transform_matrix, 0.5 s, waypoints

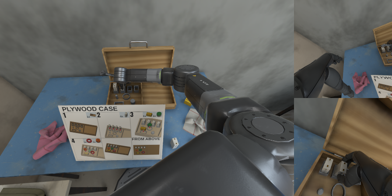R 614 -174 66, 9 12 -99, 81 -59 0, 23, tips 16 27 124, 24 70 126, 6 59 122, -10 43 56, -22 42 51. L 455 196 496, 0 0 -100, -100 0 0, 96, tips 15 12 123, 21 -106 124, 4 -106 125, -13 -107 122, -28 -104 102. Base. Head -30 52. Camera 64 -37 647, 52 -31 -79, -50 -87 1
right matrix: 0.586 0.805 0.090 0.614 0.797 -0.593 0.117 -0.174 0.147 0.003 -0.989 0.066; gripper: 0.023; thumb: 0.016 0.027 0.124; index: 0.024 0.070 0.126; middle: 0.006 0.059 0.122; ring: -0.010 0.043 0.056; little: -0.022 0.042 0.051
left matrix: 0.000 -1.000 -0.003 0.455 -1.000 0.000 -0.004 0.196 0.004 0.003 -1.000 0.496; gripper: 0.096; thumb: 0.015 0.012 0.123; index: 0.021 -0.106 0.124; middle: 0.004 -0.106 0.125; ring: -0.013 -0.107 0.122; little: -0.028 -0.104 0.102
base: 0.000 0.000 0.000
head: -0.524 0.907

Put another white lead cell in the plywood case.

right matrix: 0.587 0.805 0.090 0.614 0.796 -0.593 0.117 -0.174 0.147 0.003 -0.989 0.058; gripper: 0.008; thumb: 0.020 0.044 0.119; index: 0.022 0.052 0.121; ring: -0.011 0.043 0.056; little: -0.021 0.041 0.052
left matrix: 0.000 -1.000 -0.002 0.455 -1.000 0.000 -0.002 0.197 0.002 0.002 -1.000 0.496
